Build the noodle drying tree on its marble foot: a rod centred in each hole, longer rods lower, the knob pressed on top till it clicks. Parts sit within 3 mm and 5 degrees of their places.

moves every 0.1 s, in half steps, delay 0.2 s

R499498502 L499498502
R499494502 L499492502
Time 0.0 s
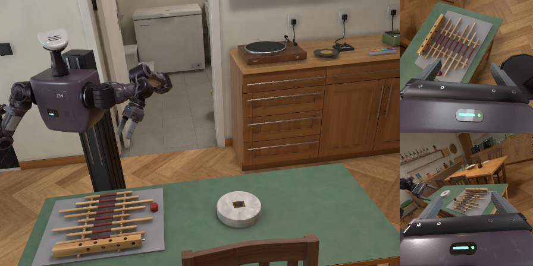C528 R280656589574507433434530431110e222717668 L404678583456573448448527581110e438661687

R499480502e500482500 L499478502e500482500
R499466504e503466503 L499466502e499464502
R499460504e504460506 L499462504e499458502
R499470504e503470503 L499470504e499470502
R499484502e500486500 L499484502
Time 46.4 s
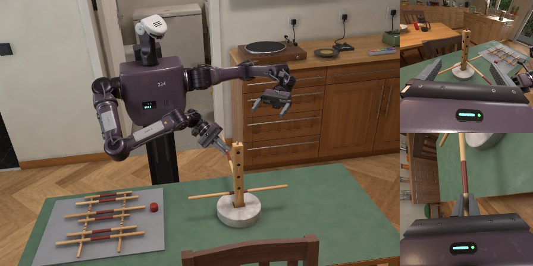C528 R514710591569558456433574494010e396691582 L553662584448523418415500553110e547660708

R499498491
R500498494
hold
R497498501
hold
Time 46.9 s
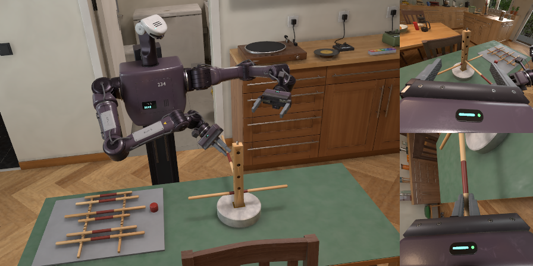C528 R514710588569558456434574494010e396690581 L553662584448523418415500553110e547660708

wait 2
R500498481
R501498458
R504500438
R507500422
R508500412
R508498406500500500500
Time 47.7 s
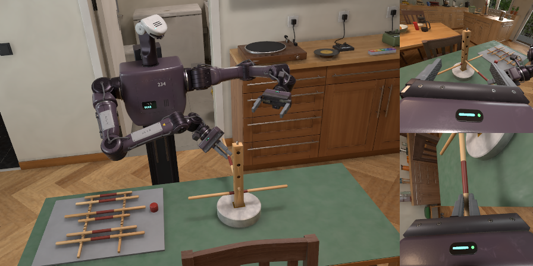C528 R515710580569558456433574494010e394688579 L553662584448523418415500553110e547660708

R508500406
R508500406
R508498414
R506498424
R505498442
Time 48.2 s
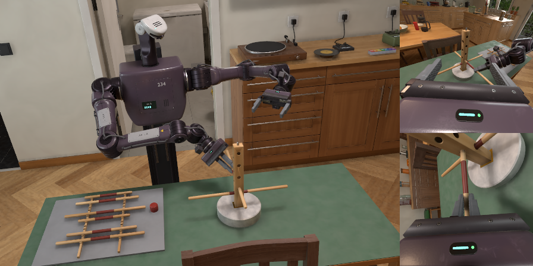C528 R518710554569558456433574493010e392682575 L553662584448523418415500553110e547660708

R503498461
R500498481
hold
hold
hold
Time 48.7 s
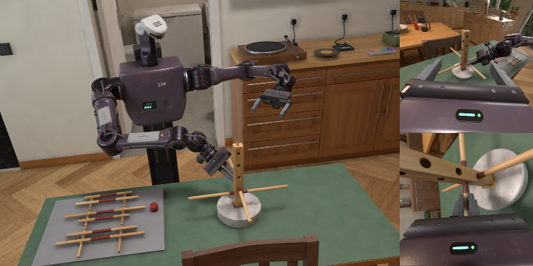C528 R520711540569558456433574494010e394679574 L553662584448523418415500553110e547660708

hold
hold
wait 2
R497496503500500500516
hold
hold
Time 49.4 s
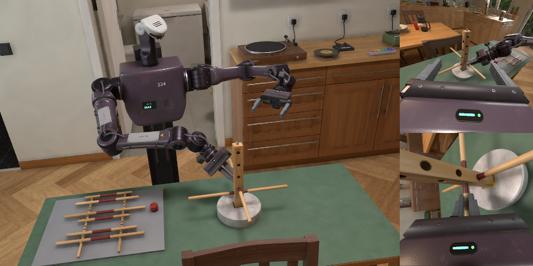C528 R520711540569558456433574494010e394679574 L553662584448523418415500553110e547660708

hold
hold
hold
R492490506
R476476515
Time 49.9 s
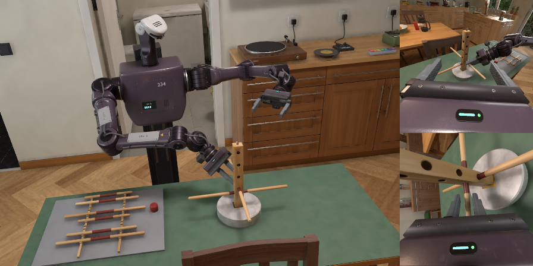C528 R519710540569558456433574494026e394679574 L553662584448523418415500553110e547660708

R452464518497496501500
R426460513493490502500
R406470496489480507500
R392488476484472509500
R384502463482466511500
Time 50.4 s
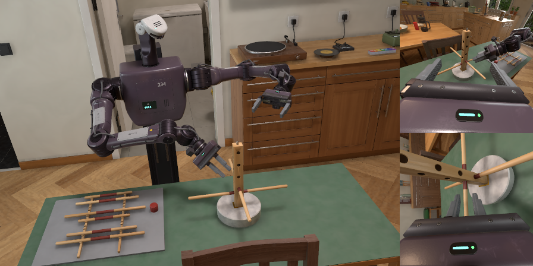C528 R507703543570558458433573487026e385678573 L553662584448523418415500553110e547660708

R381508458481462513500
R381508458478462514500
R381510458479462512500
R381510458481462513500
R380510456478462514500
